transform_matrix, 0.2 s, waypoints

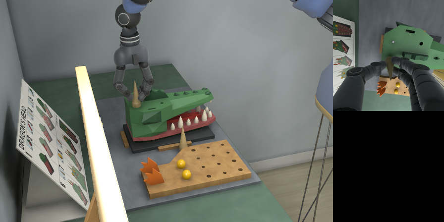R 833 -109 207, -1 0 -100, -97 -24 0, 10, tips 0 -16 176, 15 16 178, -15 16 178. Base. Camera 870 1090 809, -10 -87 -49, -99 13 -3
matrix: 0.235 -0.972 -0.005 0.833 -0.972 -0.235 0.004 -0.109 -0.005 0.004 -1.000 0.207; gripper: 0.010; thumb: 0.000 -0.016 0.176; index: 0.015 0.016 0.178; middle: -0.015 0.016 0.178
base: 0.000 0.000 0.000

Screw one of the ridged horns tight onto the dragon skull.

matrix: -0.206 -0.979 0.001 0.833 -0.979 0.206 0.000 -0.110 0.000 -0.001 -1.000 0.207; gripper: 0.000; thumb: 0.000 -0.005 0.172; index: 0.015 0.006 0.174; middle: -0.015 0.005 0.174
